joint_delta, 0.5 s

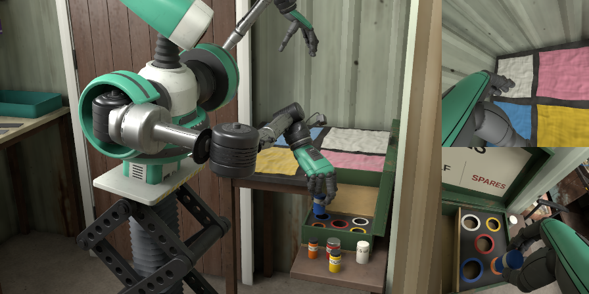R joints 91 7 -94 102 -128 106 -61, 436 68 901, -1 1 -100, 89 -46 -1, 22, tips 15 26 124, 24 63 126, 6 63 125, -10 42 56, -22 41 51. L joints -66 61 124 106 84 -115 20, 192 590 1172, -15 -13 -98, -76 -62 20, 96, tips 15 12 123, 21 -106 124, 4 -106 125, -13 -107 122, -28 -104 102. Torso joints 236. Base. Camera 770 -1115 1487, -43 83 -34, 89 45 -3

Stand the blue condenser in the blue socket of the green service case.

R479401487398494504525485t502519495i498489497m500492497r500500500l500500500 B500500500
